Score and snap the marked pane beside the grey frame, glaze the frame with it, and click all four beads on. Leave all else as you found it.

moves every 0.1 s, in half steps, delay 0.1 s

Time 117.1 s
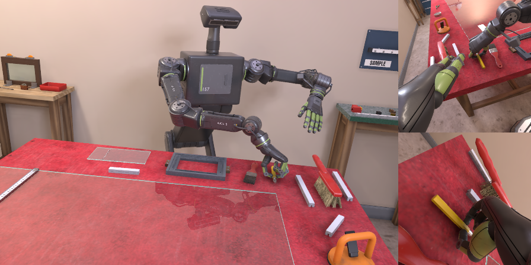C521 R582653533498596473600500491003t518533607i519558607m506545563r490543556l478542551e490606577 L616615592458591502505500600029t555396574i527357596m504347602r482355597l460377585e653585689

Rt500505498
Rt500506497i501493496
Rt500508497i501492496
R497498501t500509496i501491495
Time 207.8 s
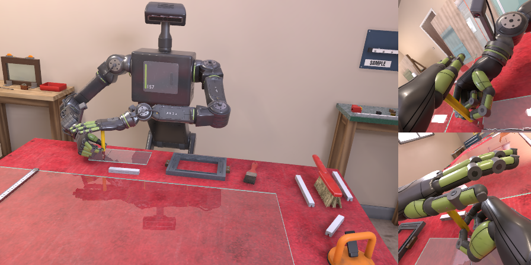C521 R419641551591539489489497401003t518534606i518558608m506545563r490543556l478541551e353631652 L410634551455588485583547529029t555396575i527357597m505347602r482355597l460376584e528604573

Rt500509496i502489492 L502504502
L502502502
L502504502
L504506502
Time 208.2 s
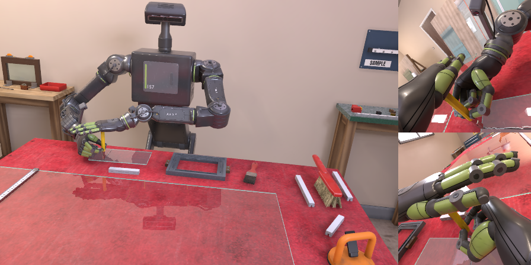C521 R419641551591540489489497401003t517534606i518558608m506545563r490543556l478541551e353631652 L410635551455588485583547528029t555396575i527357597m505347602r482355597l460376584e528605574

L504506502
R502498502 L502498502
hold
L502498500
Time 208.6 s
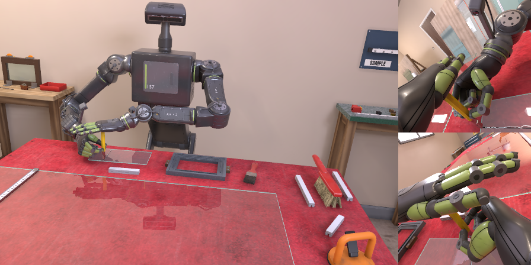C521 R419641551591539489489497401003t517534606i518558608m506545563r490543556l478541551e353631652 L410635551455588485584547528029t555396575i527357597m505347602r482355597l460376584e528605574

hold
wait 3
L502500502
R502500500 L502502502
hold
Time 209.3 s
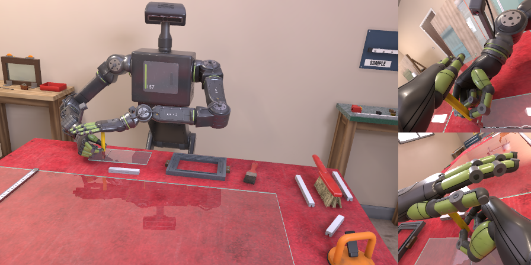C521 R419641551591539489489497401003t518534606i518558607m506545563r490543556l478541551e353631652 L410635551455588485583547528029t555396575i527357597m505347602r482355597l460376584e528605574

R502502502 L502502502
L502504500
R502504502
R502498500 L502498502
hold
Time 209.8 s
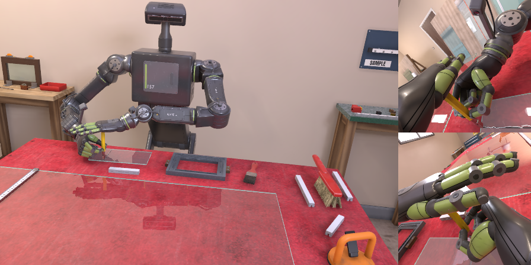C521 R419642551591539489489497401003t518534606i519558607m506545563r490543556l478541551e353632652 L410635551455588485583547528029t555396575i527357597m505347602r482355597l460376584e528605574

hold
hold
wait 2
L502504500
L502508500
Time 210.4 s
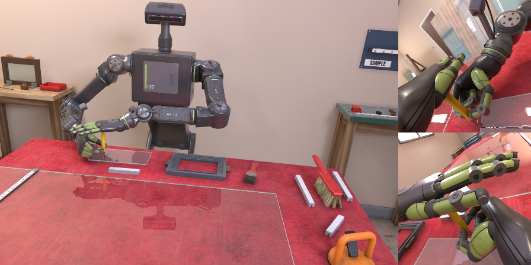C521 R419642551591539489489497401003t518534606i519558607m506545563r490543556l478541551e353631652 L410635551455588485584547529029t555396575i527357597m505347602r482355597l460376584e528605574

L502512502
L502518502
L504522502500500498500
R500498500 L504526500
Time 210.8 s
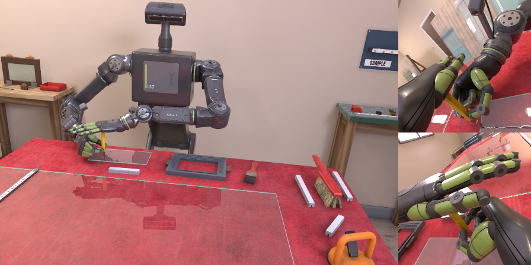C521 R419642551591539489489497401003t518534606i519558607m506545563r490543556l478541551e353632652 L410635551455588485583547528029t555396575i527357597m505347602r482355597l460376584e527605574

hold
hold
hold
R498498500
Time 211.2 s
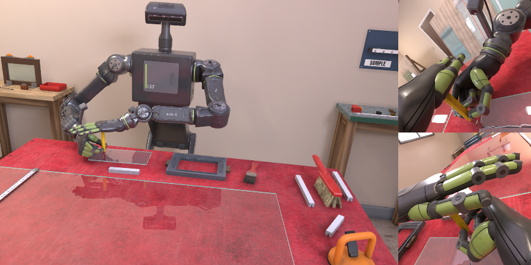C521 R419641551591539489489497401003t518533606i519558607m506545563r490543556l478541551e353632652 L410635551456589484584547528029t555396575i527357597m505347602r482355597l460376584e527605573

hold
hold
hold
R499498506 L505526507
R499498512 L505526513
